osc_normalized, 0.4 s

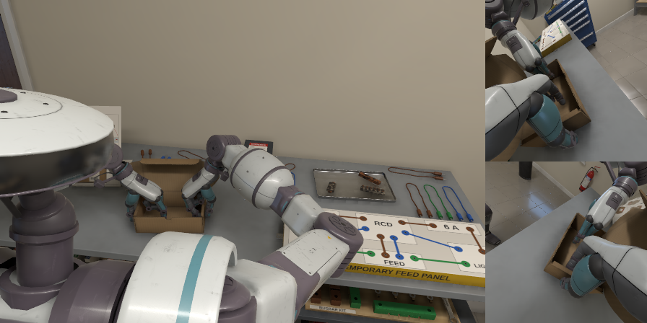R 737 -54 898, 3 -21 -98, -12 97 -21, 0, tips 22 47 151, 24 72 153, 9 56 79. L 704 126 886, 0 5 -100, -15 99 5, 49, tips 21 -11 153, 21 -106 155, 9 -54 93. Base. Camera -223 -279 1711, 85 9 -53, 12 -99 3

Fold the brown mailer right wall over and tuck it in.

[0.002, -0.006, -0.018, 0.115, 0.016, -0.001, 1.00, -0.004, -0.063, 0.028, -0.013, 0.066, 0.029, 0.000, 0.002, -0.008, 0.000, 0.000, 0.000, 0.000, 0.000, 0.000, 0.10, 0.000, 0.000, 0.000, 0.000, 0.000, 0.000, 0.000, 0.000, 0.000, 0.000, 0.000, 0.000]
